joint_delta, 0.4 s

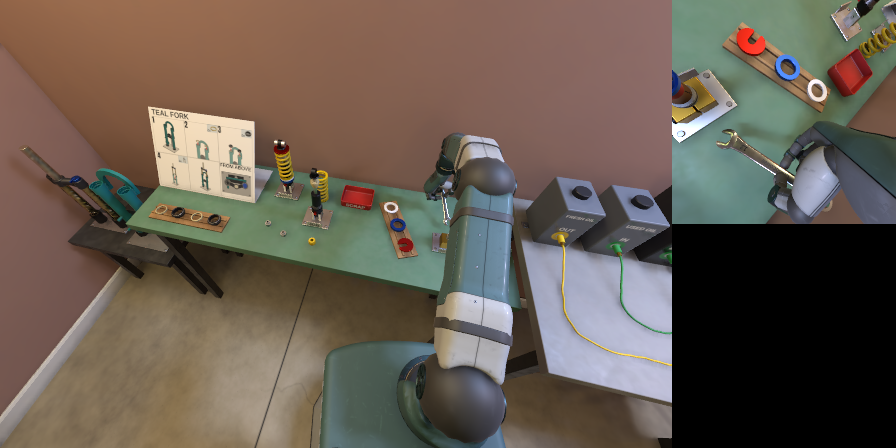R joints 13 64 57 53 -100, 697 -187 69, 5 -62 -78, 11 78 -61, 1, tips 18 34 107, 19 55 107, 7 45 63. Torso joints 655. Base. Camera 14 176 798, 60 3 -80, 4 -100 0

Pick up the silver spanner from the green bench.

R473529443639103499t501508495i500496498m500500500 B500500500
